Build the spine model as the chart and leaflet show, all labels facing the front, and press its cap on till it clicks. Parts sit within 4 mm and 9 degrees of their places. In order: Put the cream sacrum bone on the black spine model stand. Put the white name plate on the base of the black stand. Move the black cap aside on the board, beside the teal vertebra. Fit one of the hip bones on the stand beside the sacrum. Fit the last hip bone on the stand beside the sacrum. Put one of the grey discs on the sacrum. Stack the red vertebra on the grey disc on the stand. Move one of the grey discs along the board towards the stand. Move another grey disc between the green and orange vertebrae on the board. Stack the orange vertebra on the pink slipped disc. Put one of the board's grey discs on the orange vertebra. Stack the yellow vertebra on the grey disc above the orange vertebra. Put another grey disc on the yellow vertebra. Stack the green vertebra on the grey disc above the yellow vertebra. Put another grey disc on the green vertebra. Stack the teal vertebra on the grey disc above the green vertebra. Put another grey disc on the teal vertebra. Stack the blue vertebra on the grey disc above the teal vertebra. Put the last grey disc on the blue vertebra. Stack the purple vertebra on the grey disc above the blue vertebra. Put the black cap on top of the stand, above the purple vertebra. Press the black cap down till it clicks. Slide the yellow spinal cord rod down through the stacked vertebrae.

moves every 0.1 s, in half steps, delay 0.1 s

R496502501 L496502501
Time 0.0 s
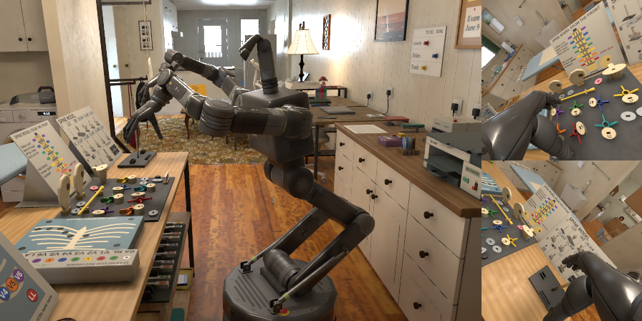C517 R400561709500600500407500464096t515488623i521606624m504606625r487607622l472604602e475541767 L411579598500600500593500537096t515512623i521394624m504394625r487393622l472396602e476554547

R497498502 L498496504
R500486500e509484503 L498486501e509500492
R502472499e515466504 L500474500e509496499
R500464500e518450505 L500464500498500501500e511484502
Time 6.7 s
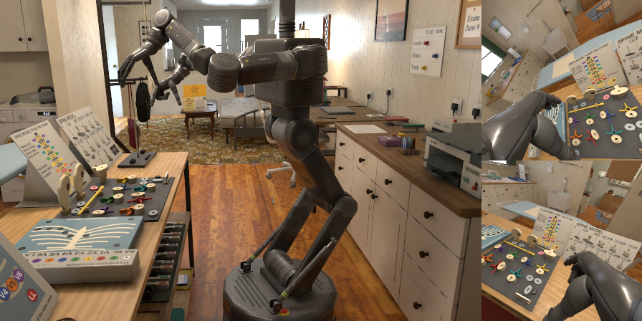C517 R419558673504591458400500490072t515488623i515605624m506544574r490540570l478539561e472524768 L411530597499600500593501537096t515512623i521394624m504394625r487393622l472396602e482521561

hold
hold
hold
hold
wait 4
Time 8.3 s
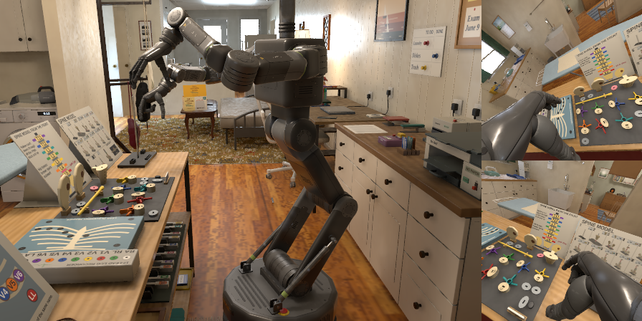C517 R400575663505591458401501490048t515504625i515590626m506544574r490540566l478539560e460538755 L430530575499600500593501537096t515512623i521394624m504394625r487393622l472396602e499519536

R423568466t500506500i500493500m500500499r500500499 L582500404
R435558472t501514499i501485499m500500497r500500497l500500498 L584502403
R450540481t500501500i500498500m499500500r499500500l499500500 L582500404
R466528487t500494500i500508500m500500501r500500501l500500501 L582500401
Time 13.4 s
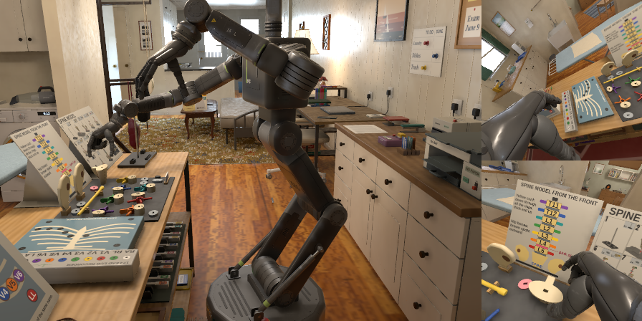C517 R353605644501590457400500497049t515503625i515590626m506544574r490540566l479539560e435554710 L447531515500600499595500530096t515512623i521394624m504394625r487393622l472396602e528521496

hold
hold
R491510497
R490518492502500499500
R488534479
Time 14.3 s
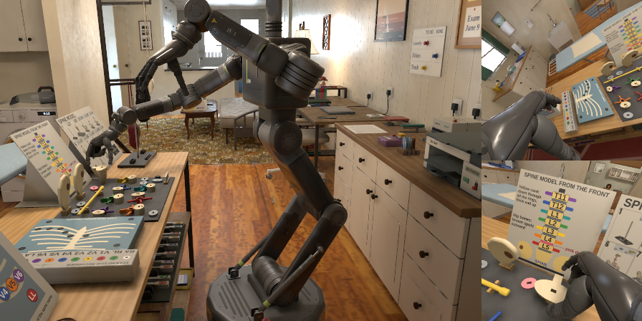C517 R353615638501591458400500497049t515503625i515590626m506544574r490540566l479539560e434558702 L447531514500600499595500530096t515512623i521394624m504394625r487393622l472396602e528521496

R489524498
Ri500497500
Rt500502500i500496500
Rt500502500
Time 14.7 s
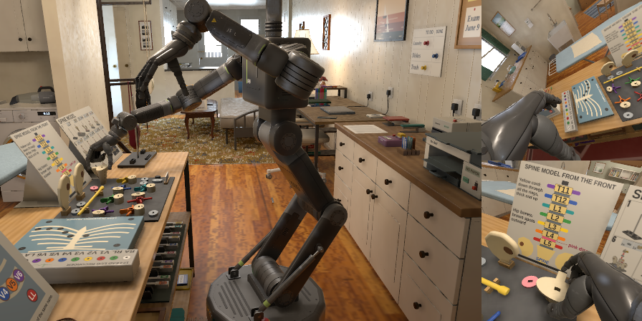C517 R353617637501591458400500497046t515505625i515587626m506544574r490540566l479539560e434559700 L447530515500600499595500530096t515512623i521394624m504394625r487393622l472396602e528521496

Ri500496500
Rt500502500i500496500
Rt500502500i500496500
Rt500502500i500496500
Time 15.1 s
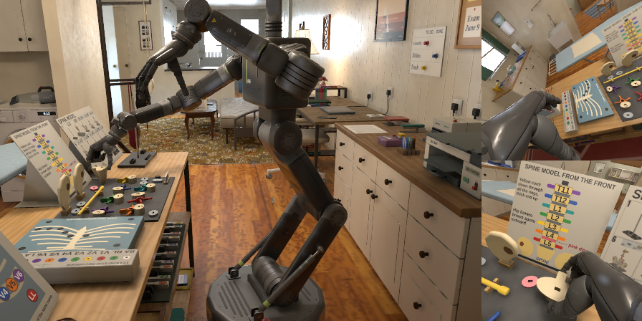C517 R353617637501591458400500497040t516507625i515581626m506544574r490540566l479539560e434559700 L447531514500600499595500530096t515512623i521394624m504394625r487393622l472396602e528521496

Rt499502500i499495500
Rt499503500
Rt500499500i500499500
Rt501506500i501493499m500500499r500500499l500500499
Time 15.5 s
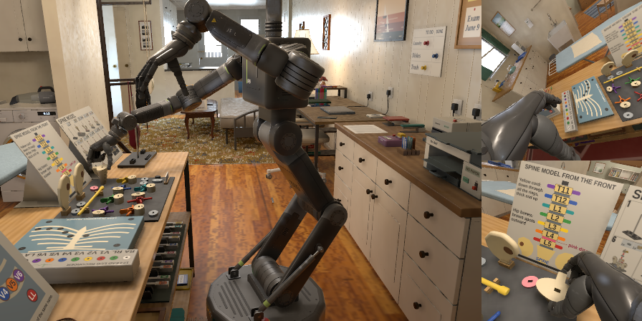C517 R353617637501591458400500497039t515508625i515579626m506544574r490540566l479539560e434559700 L447531515500600499595500530096t515512623i521394624m504394625r487393622l472396602e528521496

Rt501513499i502487498m500500497r500500497l500500497
Rt501518498i502483497l501500497
Rm500500497r500500497
Rt501519498i502482497m500500497r500500497l501501497
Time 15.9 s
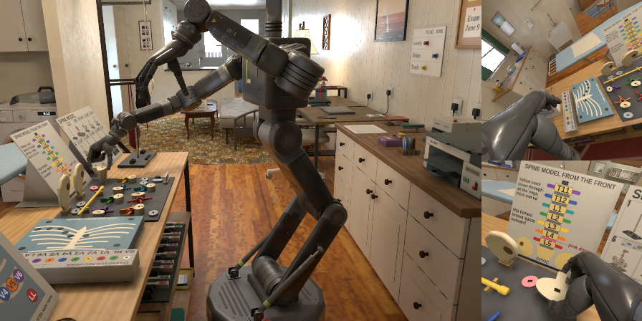C517 R353617637501591458400500497036t515510625i516577625m506544570r490540563l479539557e434559701 L447531515500600499595500530096t515512623i521394624m504394625r487393622l472396602e528521496

Ri501482497m500500497
Rt501518498m500500497r500500497
Rm500500497r500500497l500500498
hold
R490500500m500500497r500501497l500500498
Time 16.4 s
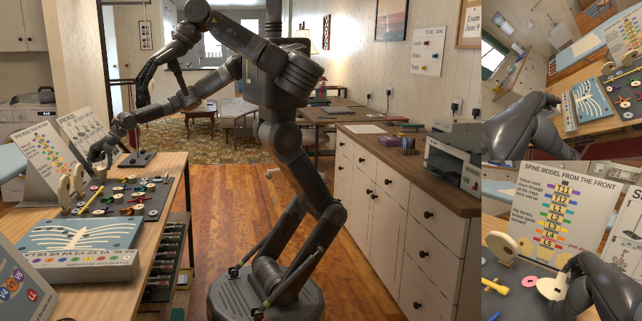C517 R353617637501591458400500497035t515510625i515577625m506544567r490540559l479540554e434559701 L447531515500600499595500530096t515512623i521394624m504394625r487393622l472396602e528521496

R490490502
R490468507
R490446517m500501498r499501499l500501499e509474576
R492428542499500498500e513462596
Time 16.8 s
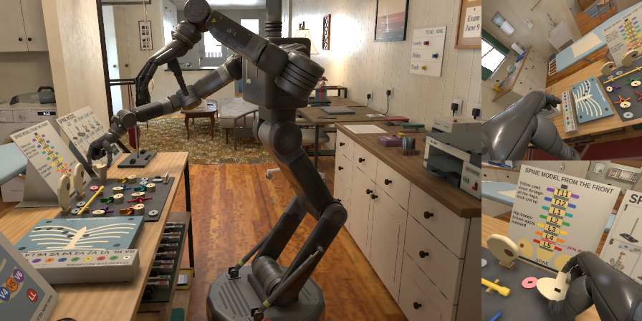C517 R353609639501591458400500497036t515510625i515577625m506544564r490541557l479540552e434556705 L447531514500600499595500530096t515512623i521394624m504394625r487393622l472396602e528521496

R495420569e522456612
R494414587498500497500r500502499l500501499e529450616
R496414593e535446614
R496416596501500497500
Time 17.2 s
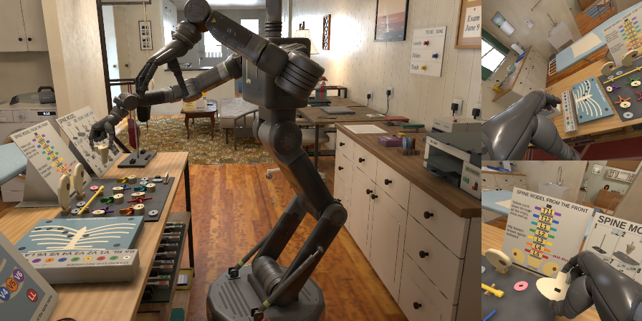C517 R353593653501591458400501498036t515510625i515577625m506545563r490542556l478542551e436547721 L447530515500600499595500530096t515512623i521394624m504394625r487393622l472396602e529521496

R496416596501502497500
R494416597
R494416597498502497500
R495414598
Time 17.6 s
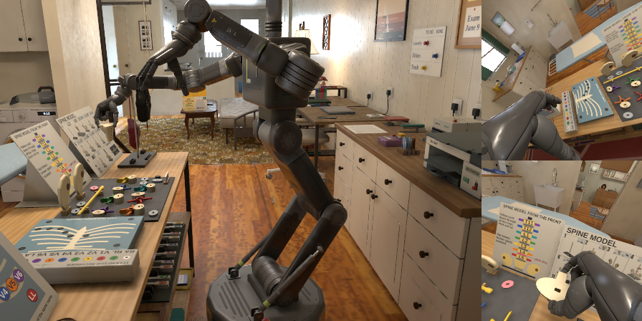C517 R354572676502590457400502500036t515510625i515577625m506545563r490543556l478542551e440538733 L447531515500600499595500530096t515512623i521394624m504394625r487393622l472396602e528521496

R495416598501502497500
R494416597501502497500
R492414598
R494414597499502498500
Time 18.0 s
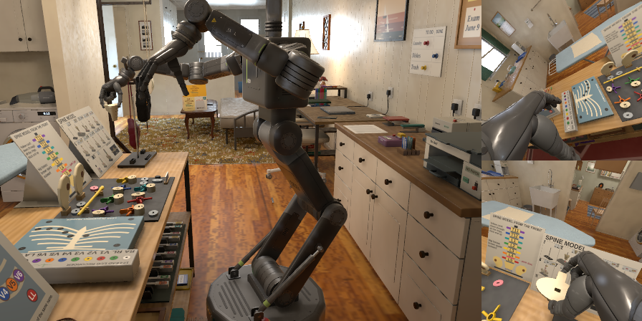C517 R355556694503590457400504501036t515510625i515577625m506545563r490543556l478542551e443530740 L447530515500600499595500530096t515512623i521394624m504394625r487393622l472396602e528521496

R493416595
R493424585499502498500
R493438573
R492456552
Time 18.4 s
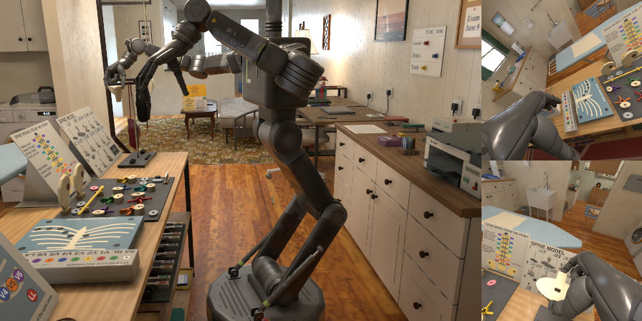C517 R355539713503590457400504502036t515510625i515577625m506545563r490543556l478542551e443524741 L447530515500600499595500530096t515512623i521394624m504394625r487393622l472396602e528521496

R491470536
R492484520
R492494510
R492498506500502500500
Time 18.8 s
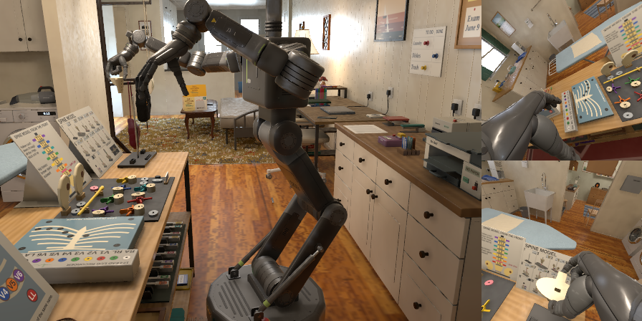C517 R355533719504590457400505502036t515510625i515577625m506545563r490543556l478542551e443521741 L447530515500600499595500530096t515512623i521394624m504394625r487393622l472396602e528521496

hold
hold
Rt500518498
hold
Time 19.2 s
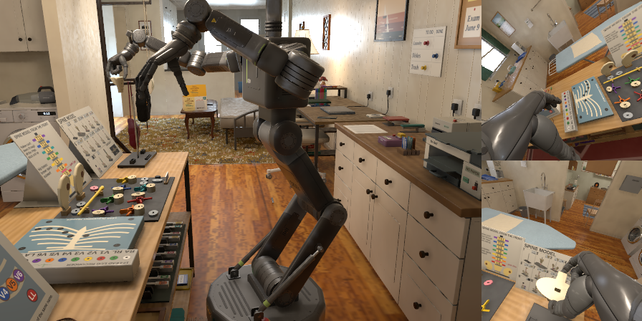C517 R355533719503590457400505502036t515510624i515577625m506545563r490543556l478542551e443521741 L447530515500600499595500530096t515512623i521394624m504394625r487393622l472396602e528521496

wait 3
R491500501
hold
hold
R496500505
R506502508
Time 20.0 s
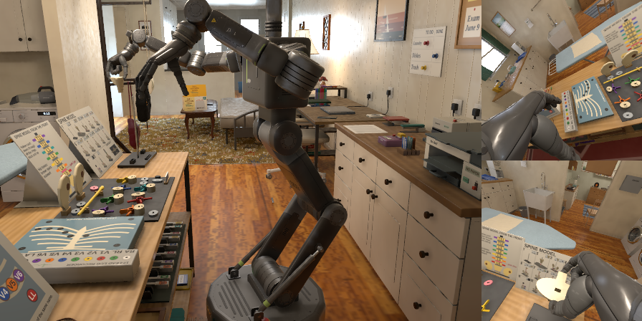C517 R355533719503590457400505502036t514510624i515577625m506545563r490543556l478542551e443521741 L447530515500600499595500530096t515512623i521394624m504394625r487393622l472396602e528521496

R525504519500504500500
R541504528
R539504529500504500500
R528502519
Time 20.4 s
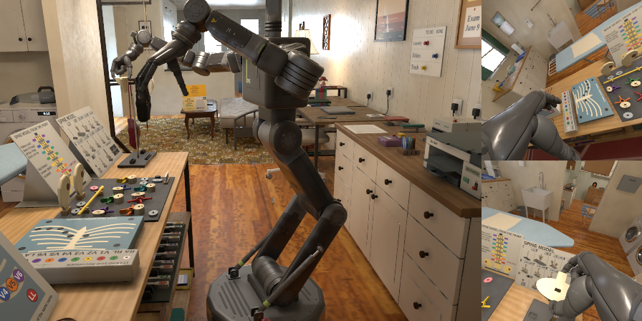C517 R363534723502590457400505504036t514510624i515577625m506545563r490543556l478542551e452522749 L447530515500600499595500530096t515512623i521394624m504394625r487393622l472396602e528521496

R512502511
R499502506
R493508505
R493512505
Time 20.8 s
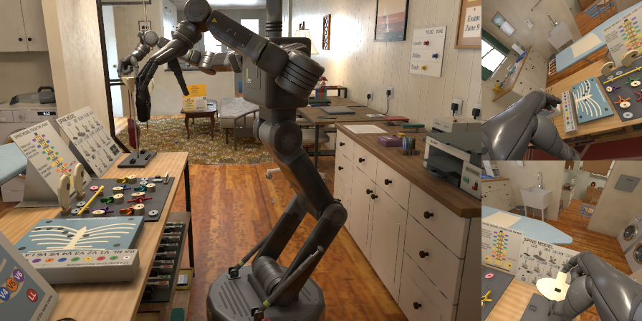C517 R366535725502590457400505505036t514510624i515577625m506545563r490543556l478542551e455521751 L447531515500600499595500530096t515512623i521394624m504394625r487393622l472396602e528521496

R493520505500502500500
R492526503
R494522502
R491512501
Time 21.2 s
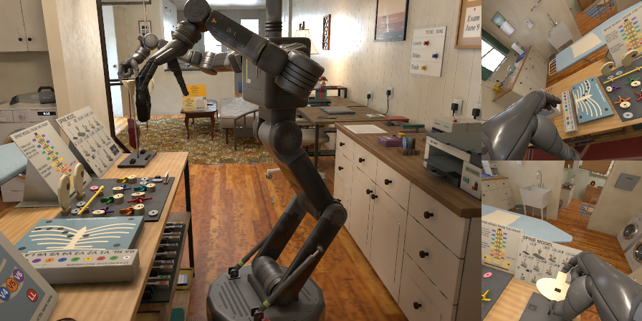C517 R366539725502590457400505506036t514510624i515577625m506545563r490543556l478542551e457522752 L447530515500600499595500530096t515512623i521394624m504394625r487393622l472396602e528521496

hold
R492502503
hold
R492500503
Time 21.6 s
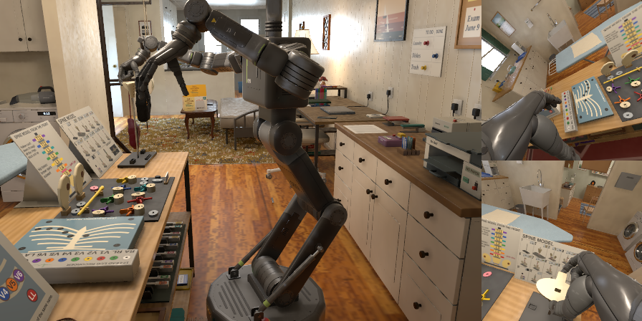C517 R366540725502590457400505506036t514510624i515577625m506545563r490543556l478542551e457522752 L447530515500600499595500530096t515512623i521394624m504394625r487393622l472396602e528521496

hold
hold
Rt502518498
R491498501
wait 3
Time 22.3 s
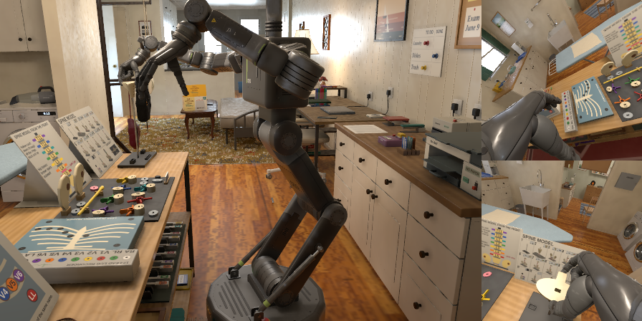C517 R366540725502590457400505506036t514510624i515577625m506545563r490543556l478542551e456522752 L447530515500600499595500530096t515512623i521394624m504394625r487393622l472396602e528521496

R491506501
R491516501
R491542501
R492568503
R492592503
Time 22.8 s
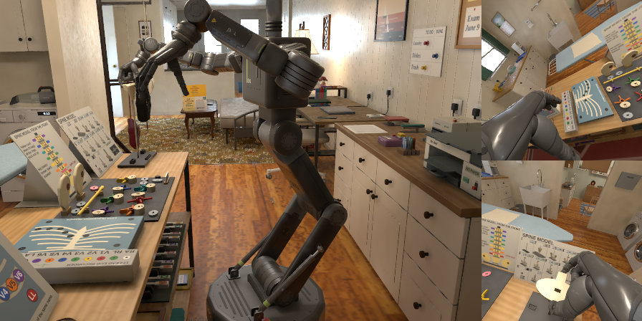C517 R366546725502591458400505506036t514510624i515576625m506545563r490543556l478542551e458523753 L447530515500600499595500530096t515512623i521394624m504394625r487393622l472396602e528521496

R492608503
R493616500
R493614500e544476528
R493614500501500502500e536478524
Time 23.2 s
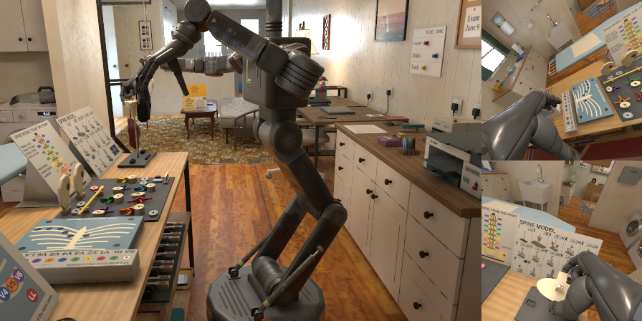C517 R366571725502590457400505505035t513510624i515575625m506545563r490543556l478542551e460526754 L447530515500600499595500530096t515512623i521394624m504394625r487393622l472396602e528521496

R493616500t504518498
R493618500
R493614500
R493610500
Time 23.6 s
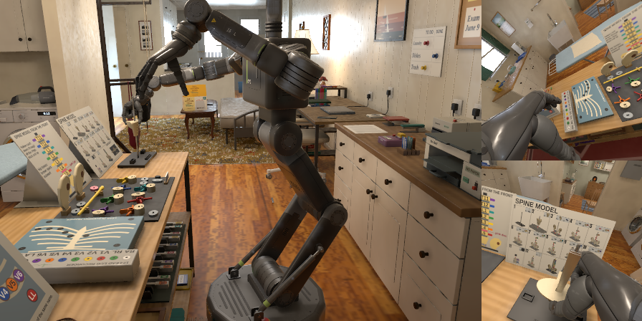C517 R366593725502590457400505505035t514510624i515575625m506545563r490543556l478542551e458533751 L447530515500600499595500530096t515512623i521394624m504394625r487393622l472396602e528521496

R493602500
R493580500
R493556500
R493532500
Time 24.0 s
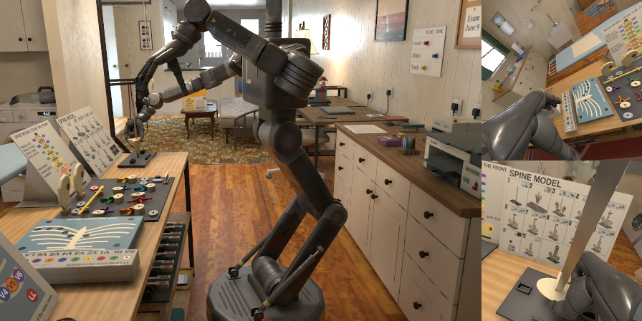C517 R367612725502590457400505505035t515510624i515575625m506545563r490543556l478542551e456542747 L447530515500600499595500530096t515512623i521394624m504394625r487393622l472396602e528521496

R493516500
hold
hold
Rt502514499i502488498
Rt501505500i501496500
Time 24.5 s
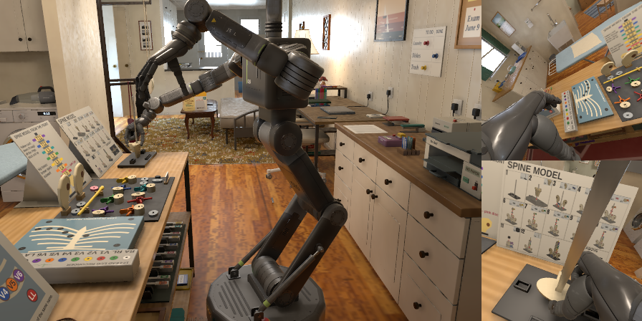C517 R367614725502591458400504506035t515510624i515575625m506545563r490543556l478542551e456543746 L447530515500600499595500530096t515512623i521394624m504394625r487393622l472396602e528521496

R493502500t500499500i500501500
R493500500t500499500
R493494500t501498500i500501500
R493484505t501498500i500502500
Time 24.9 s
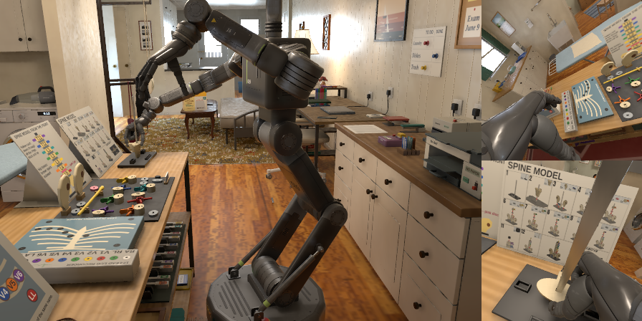C517 R366614725502591458400505505038t514508624i515578625m506545563r490543556l478542551e456542747 L447530515500600499595500530096t515512623i521394624m504394625r487393622l472396602e528521496

R494462523t501495500i500507500m500500502r500499501l500499501
R501444543500498500500i500509500m500499506r500499502l500500503
R524442549504490499500t500499500i500507500m500498507r500498506l500499504
R552456540508478502500t500499500i500504500m500499507r500499504l501497504
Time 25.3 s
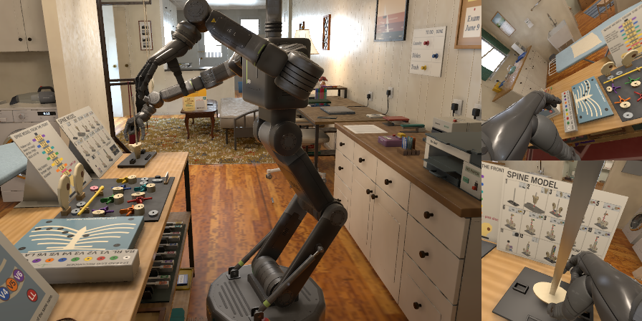C517 R369603732503591459400505503047t515504624i515586626m506544568r490542558l478541553e460536751 L447530515500600499595500530096t515512623i521394624m504394625r487393622l472396602e528521496

R581472515511466502500t500495500i500507500m500500506r500497504l501498505
R601486484514456503500t500493500i500509500r500498504l500500503
R597500443515450504500t500495500l500500503
R583512406516446506500m500500501
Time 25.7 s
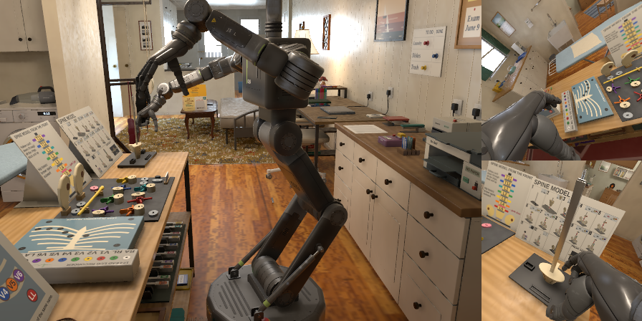C517 R390599731510595471403502475057t515498624i514595626m506544574r490539564l478540558e471521760 L447530515500600499595500530096t515512623i521394624m504394625r487393622l472396602e528521496

R562522379516444506500r500501501
R545526369517442507500r500501501l501500501
R530526365517442510500r500501501
R525526364515440514500 L495500496
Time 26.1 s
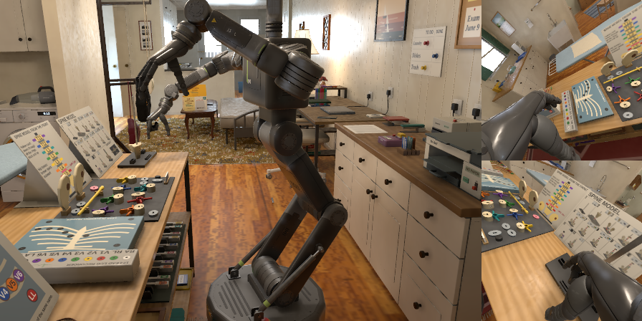C517 R402603706513599489421503439057t515498624i514596626m506543574r490540565l479539559e470525759 L447531515500600499595500530096t515512623i521394624m504394625r487393622l472396602e528521496

R522526363513440515500r500500501
R521528366511442516500e479528483
R519528370508444519500
R519530373506446520500
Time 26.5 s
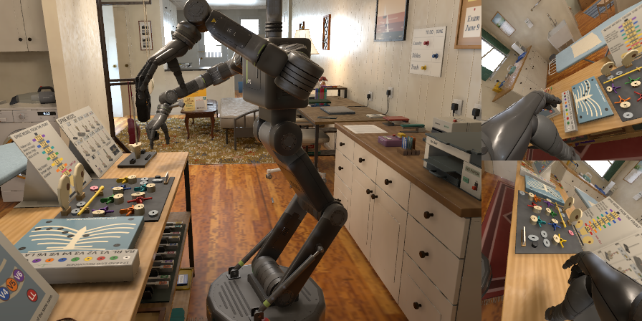C517 R408608678502600501454502411057t515498624i514596626m506543574r490540566l479539560e461539751 L447530515500600499595500530096t515512623i521394624m504394625r487393622l472396602e528521496

R520532374505448518500
R518528375504450519500
R516526389501458516500
R515524402499466513500
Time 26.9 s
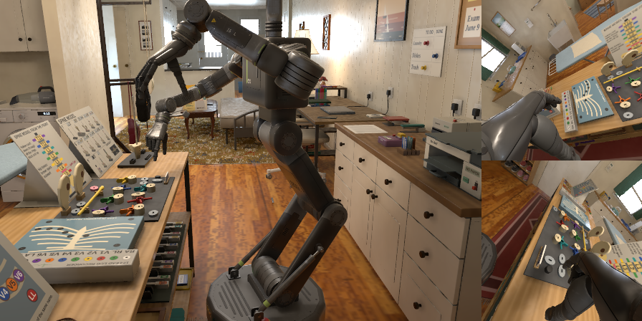C517 R412613654490599502486501401057t515498624i514596626m506543574r490540566l479539560e453553737 L447531515500600499595500530096t515512623i521394624m504394625r487393622l472396602e528521496

R509518428500476510500
R504514453500484507500
R500512476499492503500
R498508490
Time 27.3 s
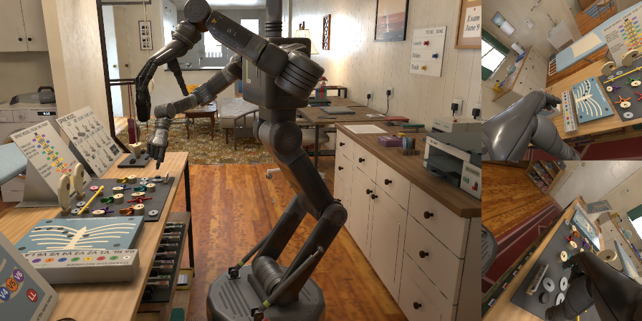C517 R415616640483599500503501400057t515498624i514596626m506543574r490540566l479539560e449559730 L447531514500600499595500530096t515512623i521394624m504394625r487393622l472396602e528521496

hold
hold
hold
R497510499
R503516501
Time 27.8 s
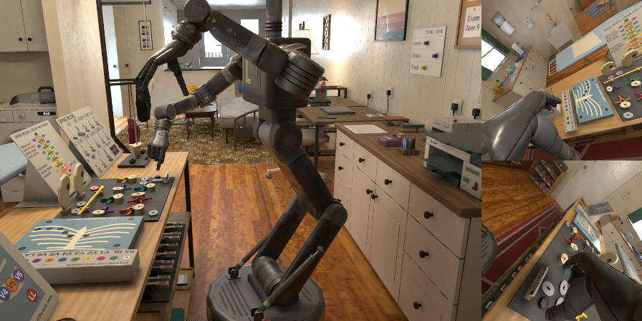C517 R415616639483599500503500400057t515498624i514596626m506543574r490540566l479539560e449559729 L447531515500600499595500530096t515512623i521394624m504394625r487393622l472396602e528521496

R516530499500498500500
R528544498
R523548498
R512544499t500503500i501498500
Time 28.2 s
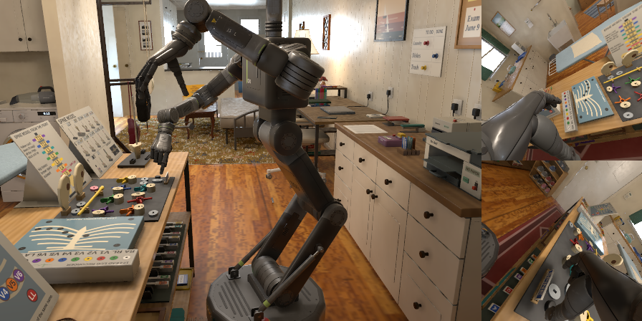C517 R420623639483599500504500400057t515498624i514596626m506543574r490540566l479539560e452562730 L447531515500600499595500530096t515512623i521394624m504394625r487393622l472396602e528521496

R500532500t500506500i501496500
R496522501
Rt500505500i500496500
Rt500505500i500496500
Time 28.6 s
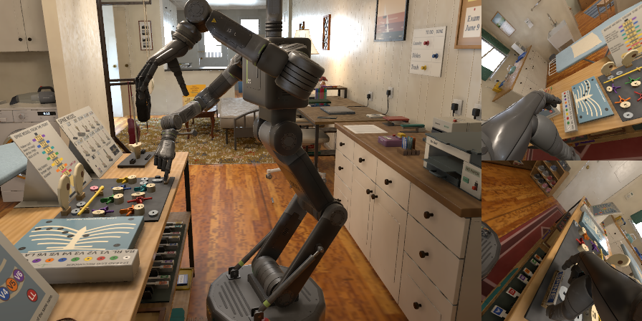C517 R421627638483599499503500400050t515503624i515592626m506543574r490540566l479539560e453563729 L447531514500600499595500530096t515512623i521394624m504394625r487393622l472396602e528521496

Rt500505500i500496500
Rt500501500i500496500
Ri500496500
Rt500506500i500495500r500500499l500500499
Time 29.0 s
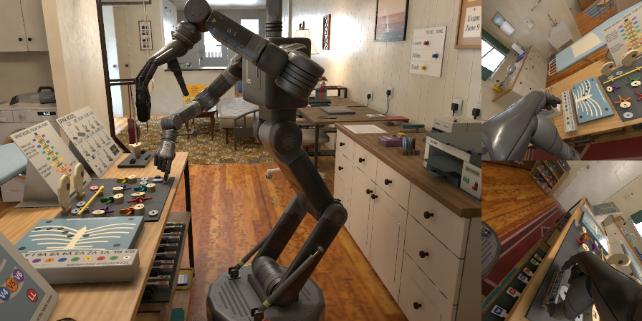C517 R421627639483599500503500400046t515505624i515588626m506543574r490540566l479539560e453563729 L447531515500600499595500530096t515512623i521394624m504394625r487393622l472396602e528521496

Rt500514500i500489500m500500497r500500497l500500497
Rt501521499i501484499
R495508503t501519499m500500497r500500497
R495510503t501520499i501482499m500500497r500500497l501501498
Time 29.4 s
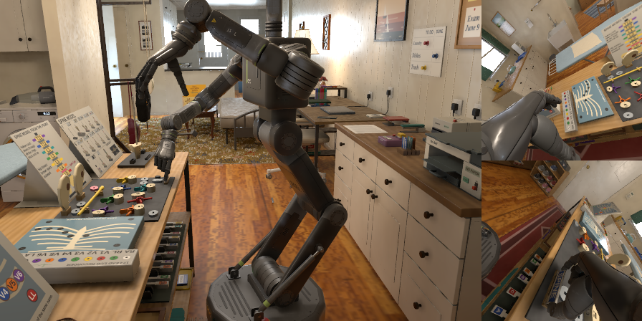C517 R421627639483599500503500400043t515507624i515587625m506543571r490540563l479539557e453563729 L447531515500600499595500530096t515512623i521394624m504394625r487393622l472396602e528521496

Rm500500497l501501498
Rm500500497r500500497l501501498
Rm500500497r500500497l500500498
hold
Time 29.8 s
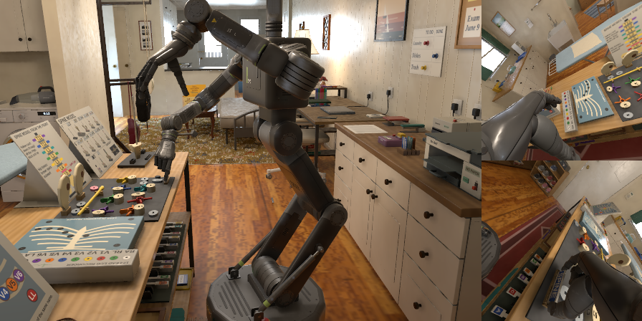C517 R421627639483598499504500400043t515508625i515587625m506544567r491540560l479540554e453563729 L447531514500600499595500530096t515512623i521394624m504394625r487393622l472396602e528521496

R494504502m500500497r500501497l500500498
R494498502
R493488505
R491474511t501519498m500501498r499501499l500501498
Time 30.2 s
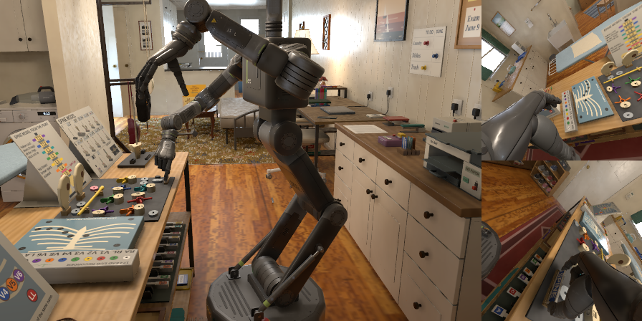C517 R421626639483599500504500400043t515508625i515587625m506544565r491541557l479540552e453562729 L447531514500600499595500530096t515512623i521394624m504394625r487393622l472396602e528521496

R480474534
R467486564500502500500
R453496591m500501499r500502499
R446500608500502500500
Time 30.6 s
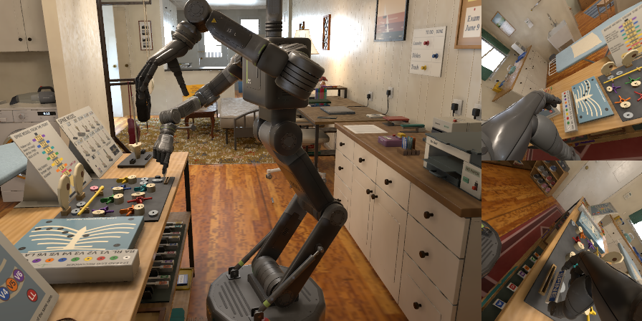C517 R417621648482598500503500400043t515508624i515587625m506545563r490541556l478541551e454555737 L447531514500600499595500530096t515512623i521394624m504394625r487393622l472396602e528521496

R441500619500504500500
R441502619
R441500619
R440500617502504499500
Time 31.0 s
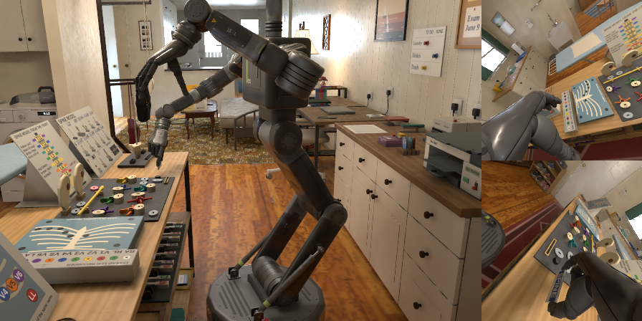C517 R404620676482598499501500400044t515508624i515587625m506545563r490543556l478541551e458547745 L447530515500600499595500530096t515512623i521394624m504394625r487393622l472396602e528521496

R440500617
R442500616500504500500
R438500618
R438500618501504502500e517466525
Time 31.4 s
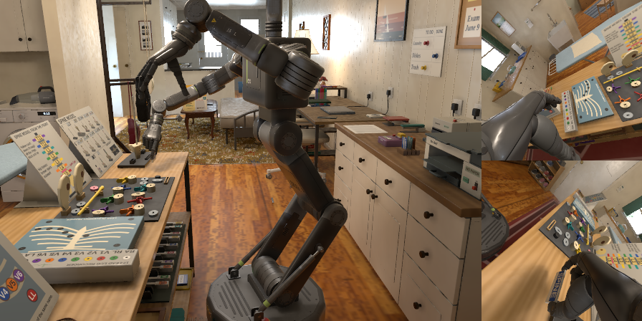C517 R395619697483599500499499400044t515508624i515587625m506545563r490543556l478541551e459545747 L447531515500600499595500530096t515512623i521394624m504394625r487393622l472396602e528521496

R443500610e512470521
R450502596e509478516
R461506573501502502500
R469504553
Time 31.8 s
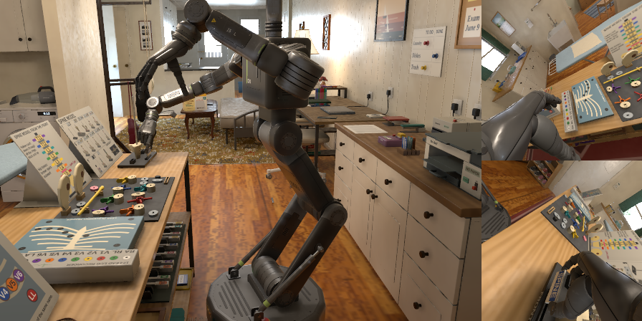C517 R385618719482598500497499400044t515508624i515587625m506545563r490543556l478541551e455546744 L447531515500600499595500530096t515512623i521394624m504394625r487393622l472396602e528521496

R478506535
R485506517502502499500
R490506510
hold
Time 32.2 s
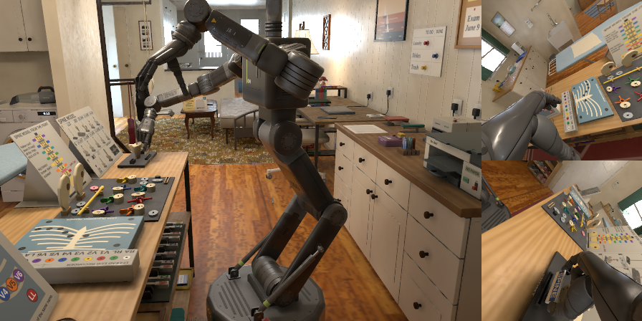C517 R382618724482598500496500400044t515508624i515587625m506545563r490543556l478541551e453546742 L447530515500600499595500530096t515512623i521394624m504394625r487393622l472396602e528521496

R491506504
hold
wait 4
R494506502
hold
